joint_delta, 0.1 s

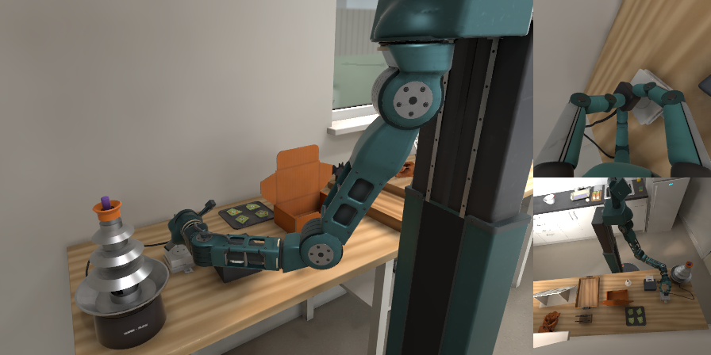R joints 31 18 73 -96 -51 -87, 456 -437 881, 11 -81 -57, -8 57 -82, 21, tips 0 -4 143, 23 13 152, -23 13 152. Torso joints 665. Base. Camera 548 474 1387, -35 -86 -36, -92 39 -3

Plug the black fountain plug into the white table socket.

R499500499496498504485t500504498i466480479m533481479 B500500500
